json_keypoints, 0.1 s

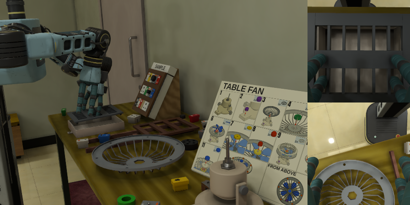R 285 -300 210, -26 0 -97, 0 100 0, 112, tips 19 -66 131, 19 66 131, -19 66 131, -19 -66 131. L 284 126 86, -33 -9 -94, -25 97 0, 93, tips 19 54 131, 19 -55 131, -19 -56 131, -19 56 131. Base. Camera 343 -1472 481, 14 96 -23, 99 -16 -6
{"right": {"points": [316.0, -300.2, 326.1, 284.9, -365.6, 209.9, 285.3, -233.9, 210.3], "thumb": [18.6, -65.9, 131.1], "index": [18.6, 65.7, 131.2], "middle": [-18.6, 65.7, 131.2], "ring": [-18.6, -65.7, 131.2]}, "left": {"points": [323.5, 135.8, 198.7, 269.7, 180.1, 85.9, 298.4, 70.9, 85.8], "thumb": [18.6, 54.2, 131.0], "index": [18.6, -54.9, 131.1], "middle": [-18.6, -56.1, 130.8], "ring": [-18.6, 56.0, 130.8]}, "base": [0.0, 0.0, 0.000]}

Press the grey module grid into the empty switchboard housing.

{"right": {"points": [316.0, -300.2, 326.0, 284.8, -365.7, 209.9, 285.2, -234.0, 210.2]}, "left": {"points": [326.3, 138.1, 192.4, 269.4, 182.1, 80.9, 298.2, 72.8, 80.4], "thumb": [18.6, 54.2, 130.9], "index": [18.6, -55.2, 130.8], "middle": [-18.6, -44.6, 132.7], "ring": [-18.6, 44.0, 132.7]}}
